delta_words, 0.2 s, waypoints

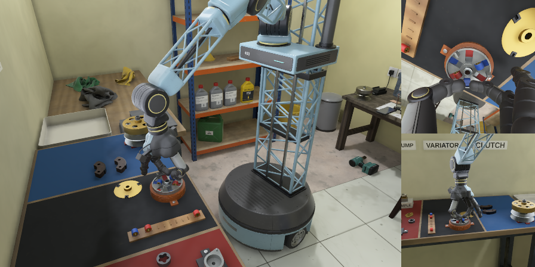R -111 564 762, 13 99 7, -78 5 62, 7, tips 0 -18 158, 30 101 174, 0 12 161, -30 100 174. Camera 616, -1 47 88, 100 2 0

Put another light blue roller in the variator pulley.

R left 1 down 4 away 1 tipaway 0 close 7t500503498i500501499m500495497r500500500
